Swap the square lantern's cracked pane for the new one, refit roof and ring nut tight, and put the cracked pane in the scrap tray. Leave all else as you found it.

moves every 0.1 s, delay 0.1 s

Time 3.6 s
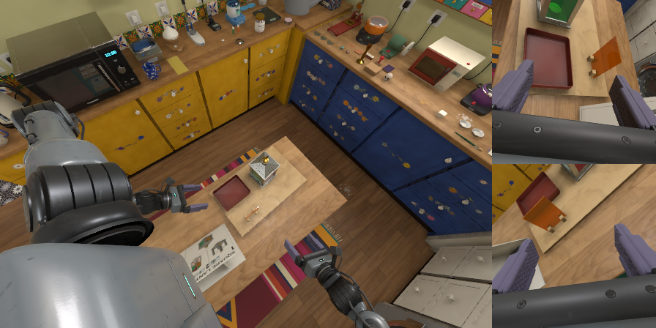C565 R550689257463561570592532521094e546642141 L456691300582552525545471416094e380593318

hold
B499502500
B498509499
B496518497
B493527496
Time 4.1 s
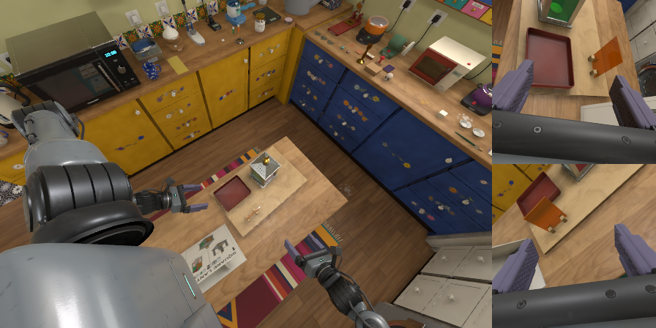C565 R550688261463561570592532521094e547641144 L457690304582552525545471416094e380592321

B491535495
B489542495
B488548494
B487554493
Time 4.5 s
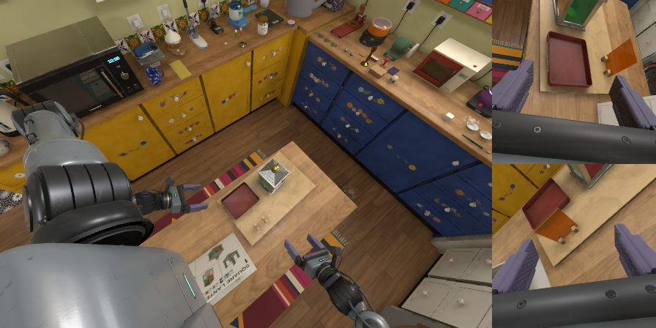C565 R549690260462561570592532523094e549643142 L455692301581552527546471416094e379594316

B486559492
B484562491
B484564491
B484566491
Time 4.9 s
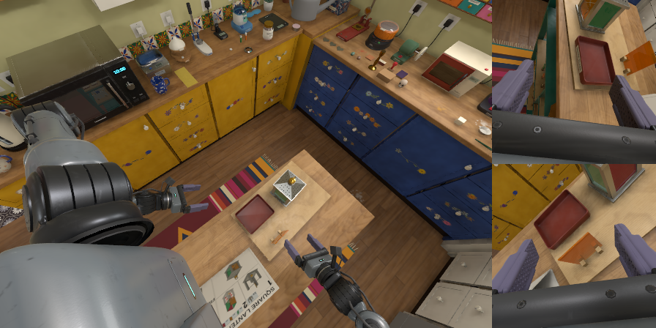C565 R546689261463561570592532522094e546641143 L452690303582552525545471416094e378593319

B484566491
B484565491
B484563491
B485559492
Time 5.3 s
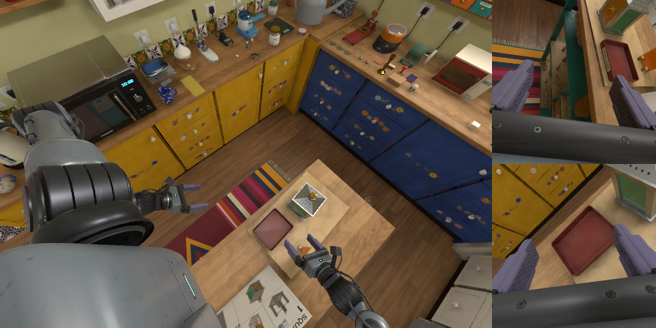C564 R544687266463561571592532521094e543640147 L451688308582552525545471415094e376591324

B486554493
B488549494
B490543494
B491535495
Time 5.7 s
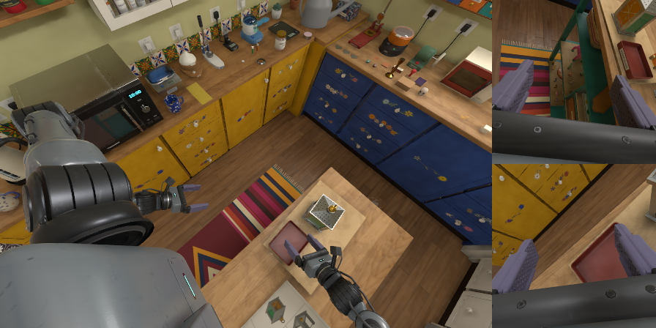C565 R547688261462561570592532522094e547641143 L454690303581552526545471416094e378592318

B493527496
B495519497
B497510499
hold
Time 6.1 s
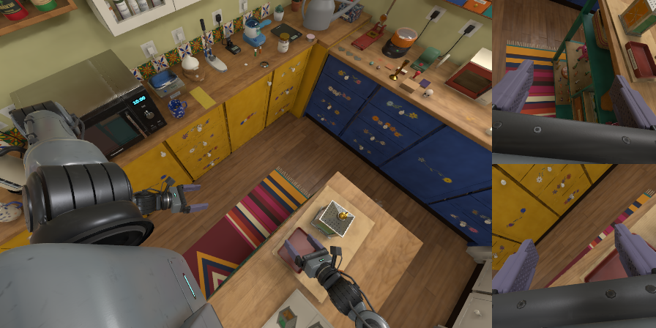C565 R549687261463560570592532522094e547640144 L455689303581552526545471416094e379591320

hold
hold
hold
hold
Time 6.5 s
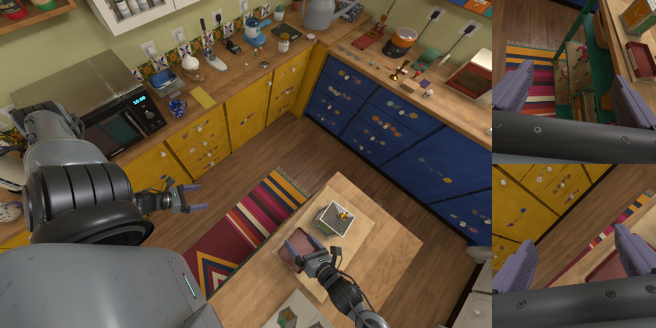C565 R549687261462561570592532522094e547640144 L456689303581552526545471416094e379591320

R503497501499500500460 L506501500500502501480
R507492504497501500460 L514502500501504502500
R513484507496502500460 L526502500502506503500
R517477509494502500500 L535504500503509505500
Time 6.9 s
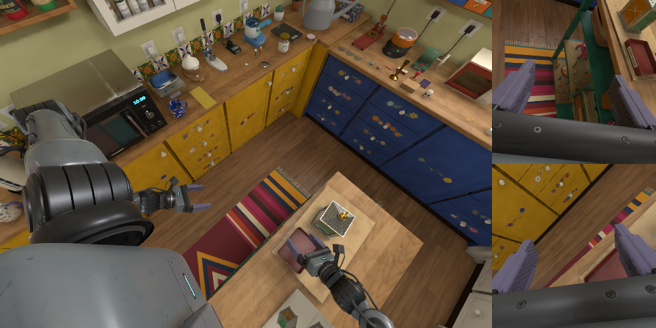C565 R552685262463563569592532520094e548640146 L460689303581554523543472414083e380591321

R524470512491503500500 L544505501503513506500
R528465515489504499470e541480527 L551505501504515506500
R531466516488505499500e551467528 L553505500504515506500
R532471515486506499500e552459531 L554505499503516506500
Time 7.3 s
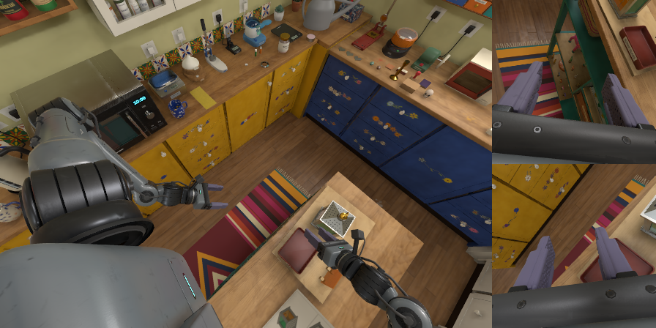C565 R562671268467572562594534510050e561634155 L480692303580559511527481406074e384594325

R531478515484507499500e545458535 L553505500503516505500
R530484514484508499500e537459538 L552505501503516504500
R528490512484509498500e529460538 L552505500503517503500
R526495511484509497500e522461538 L553505501503517502500
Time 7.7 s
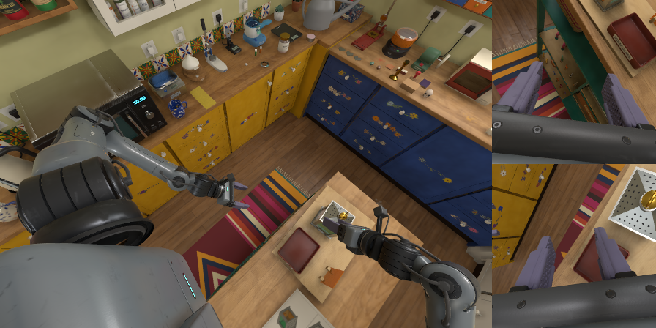C565 R576662274475585546594532491050e581617170 L504694303576564495504487401074e392603327

R524500510484509496500e516463539 L552505501502517502500
R524504509484509496500e511464540 L552505500502517501500
R522508509484510495500e505466541 L552504500502517500500
R521510508485510495500e500468542 L552504499502517500500
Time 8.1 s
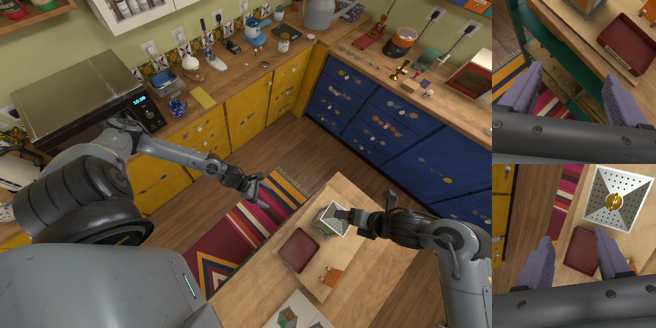C565 R587663279485595527593523471050e588600186 L528697303572566478479491403074e407616328

R519514508486509495500e494474542 L552504500502516499500
R519517507487509494500e488481543 L553504500501516497500
R515518505489508494500e485487538 L552505500501516497500
R512517504491506495500e484490532 L551505499501516497500
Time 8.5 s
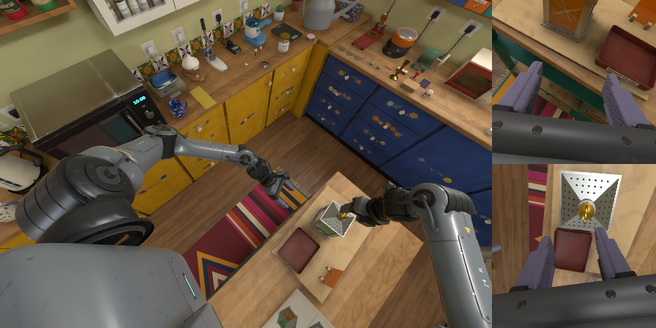C565 R595669282495600507589507455050e586588205 L551698303567564462455495411074e432625328

R507514502495504497500e489496522 L549507496501514496500
R504509502497505498500e492497512 L545510494501511496500
R502506500499520499500e497498506 L537512491500508497500
R500502501500536500500 L528512492500505498500
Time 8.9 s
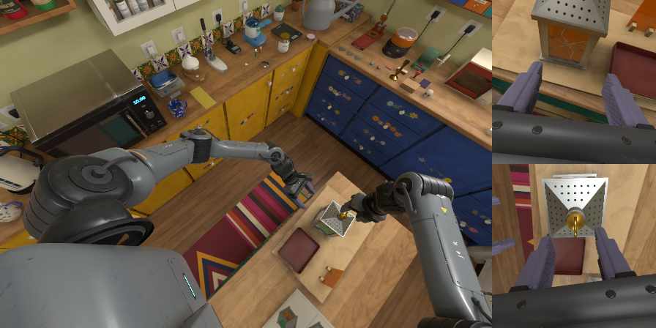C565 R598675283500600500583500445050e580586216 L572702301562561450438499422074e460625325

R499500500500543500500e499502500 L518511493501503499500e530494490
R499500500500544500500 L510508495e517495495
R500500500500544500500e500499500 L505504499e507498498
R500501500500545500500 L501501500
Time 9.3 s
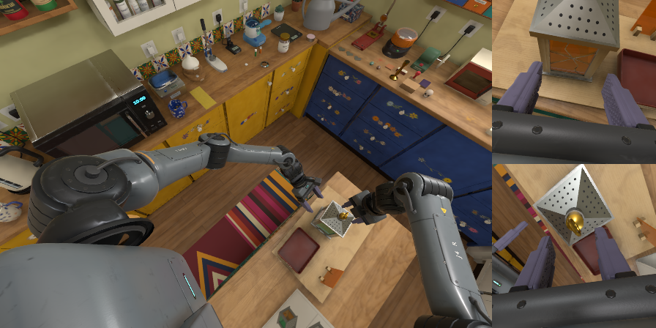C565 R598675283500600500532500405050e580587216 L580706298560560448434500424074e475623320

R499500501500545500500e500500500
R499500500500542500500
R500500500500531500500
R500500499500519500500
